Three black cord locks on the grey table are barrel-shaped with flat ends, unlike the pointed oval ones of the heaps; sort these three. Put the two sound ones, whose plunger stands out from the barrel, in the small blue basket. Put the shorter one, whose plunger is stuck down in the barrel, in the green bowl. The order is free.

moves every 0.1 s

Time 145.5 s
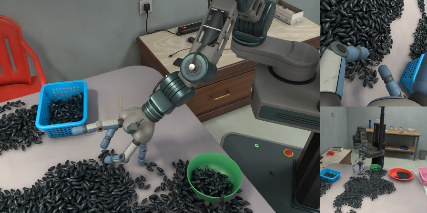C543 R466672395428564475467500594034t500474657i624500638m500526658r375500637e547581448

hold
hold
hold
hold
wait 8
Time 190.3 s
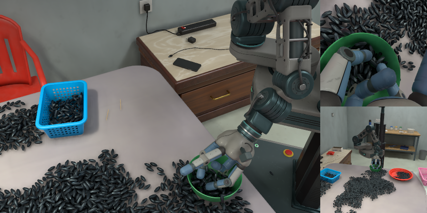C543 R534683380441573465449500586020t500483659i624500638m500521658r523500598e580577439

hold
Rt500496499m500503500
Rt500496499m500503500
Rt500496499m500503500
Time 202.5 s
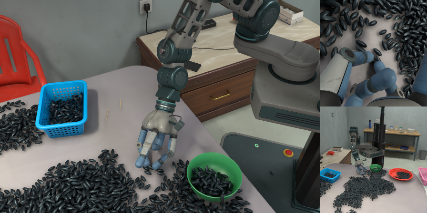C543 R495692401476574437406500535009t500486658i624500638m500514658r523500598e535583467

R495501481
R496501481e500507489
R498499483
R499494486
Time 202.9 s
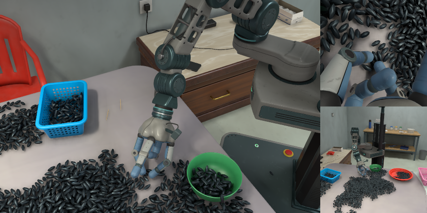C543 R493692393476574437406500535009t500486658i624500638m500514658r523500598e535584463

R505488497500502500500
R511482510500504500500
R520486522500505500500
R524496527500505500500
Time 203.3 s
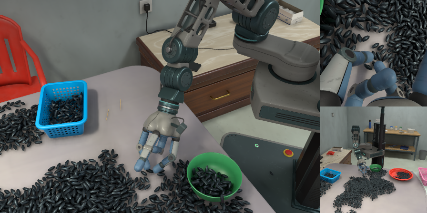C543 R498686395473574438408500539009t500486658i624500638m500514658r523500598e541578465

R522506525500505500500
R518512518500504500500
R509515505
R500514494
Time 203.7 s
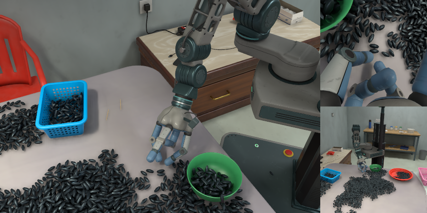C543 R505690402470574440410500545008t500486658i624500638m500514658r523500598e544577466

R494508486
R493503483
R493500482
R492500482
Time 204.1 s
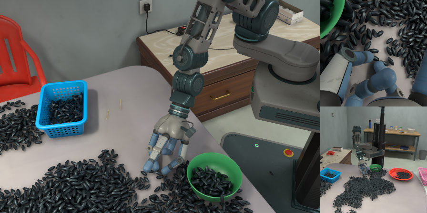C543 R502692396470574440410500544008t500486658i624500638m500514658r523500598e542580461

R492500482
R493500482
R493498484
R494493486
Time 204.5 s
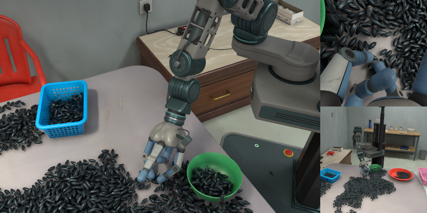C543 R499692388470574440410500544008t500486658i624500638m500514658r523500598e540581456

R498482494
R501474502
R502480504
hold
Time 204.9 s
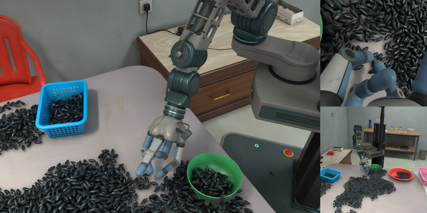C543 R499684388470574440411500545008t500486658i624500638m500514658r523500598e543576459

hold
hold
hold
hold
hold
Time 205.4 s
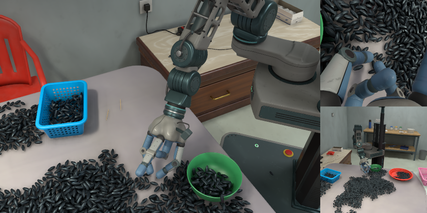C543 R499684388470574440410500545008t500486658i624500638m500514658r523500598e544576459

hold
hold
hold
hold
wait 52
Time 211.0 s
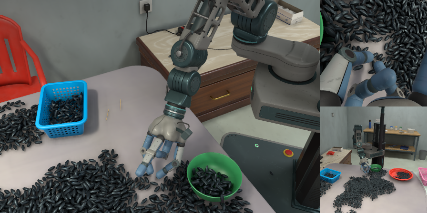C543 R499684388470574440410500544008t500486658i624500638m500514658r523500598e543576459

hold
hold
hold
hold
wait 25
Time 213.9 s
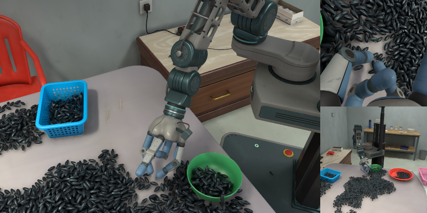C543 R499684388470574440410500544008t500486658i624500638m500514658r523500598e543576459

R500490500t500488500i465500520m500515500r488500528
R500479501t500470500i425500522m500533500r439500558
R500467506499502500500t500464500i442500516m500541500r425500554
R501460513498504501500t500462500i475500502m500544499r422500532
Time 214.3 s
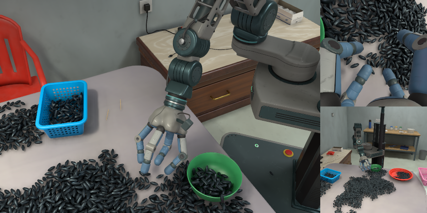C543 R499674389469573440411500546073t500455658i564500660m500546659r469500654e547572463

R501458523496506502500t500458499i514500497m500542499r436500508
R502462531494508503500t500458499i530500498m500541499r448500501
R502468531494509504500t500472499
R502474526495508503500t500485499i514500499
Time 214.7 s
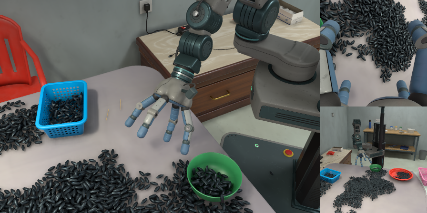C543 R499658401458567438417500556161t500409658i591500658m500591658r409500658e558562476

R501481519497505502500
R500488514498503502500
R499494507499502501500
R500498502
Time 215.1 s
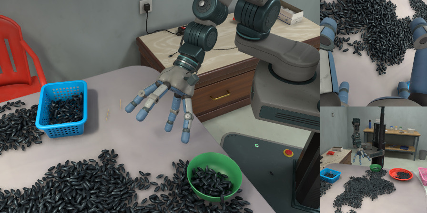C543 R499654406454564438420500560161t500406657i594500657m500594657r406500658e563560482

hold
hold
hold
hold
hold
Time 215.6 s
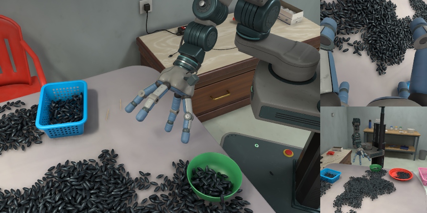C543 R499654406454564439420500560161t500406657i594500657m500594657r406500658e563559482

hold
hold
hold
hold
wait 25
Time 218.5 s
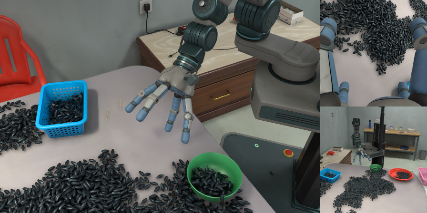C543 R499654406454564439420500560161t500406657i594500657m500594657r406500658e563559482

hold
hold
hold
hold
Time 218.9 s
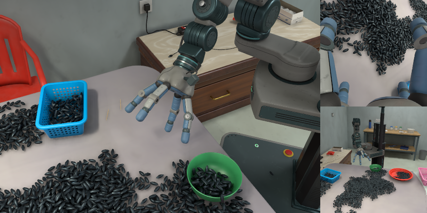C543 R499654406454564439420500560161t500406657i594500657m500594657r406500658e563559482

hold
hold
hold
hold
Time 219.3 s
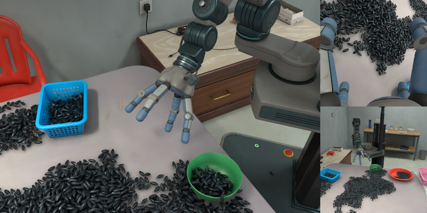C543 R499654406454564439420500560161t500406657i594500657m500594657r406500658e563559482

done
